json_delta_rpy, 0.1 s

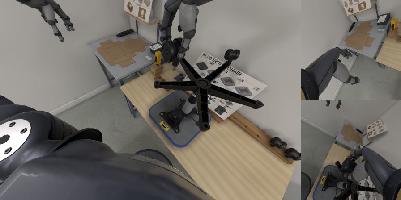R 380 62 585, 0 -1 -100, 68 74 0, 46, tips 14 16 124, 23 77 125, 6 77 125, -10 43 56, -22 41 51. L 428 529 531, 0 0 -100, -91 -42 0, 78, tips 15 0 124, 24 -93 126, 6 -93 125, -10 -40 66, -21 -39 59. Base. Head 21 57. Camera 115 26 729, 51 20 -84, 36 -93 0

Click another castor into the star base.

{"right": {"position": {"x": 8.0, "y": 11.5, "z": -17.5}, "rotation": {"roll": 0.0, "pitch": 0.1, "yaw": 3.9}, "grip": 0.33}}
